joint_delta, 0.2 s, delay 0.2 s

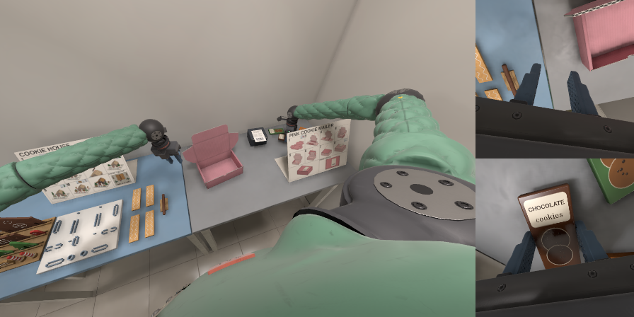R joints 67 70 -101 72 92 -56 -42, 699 -761 38, 0 0 -100, 69 -72 0, 55. L joints 74 31 -91 105 76 -76 44, 707 -13 215, 0 -14 -99, -52 -85 12, 38. Torso joints 924. Base. Head -29 50. Camera 134 -44 827, 55 -31 -77, -49 -87 0

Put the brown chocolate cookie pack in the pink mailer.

R572543495602468434609496 L499500500499500501499500 B500500500
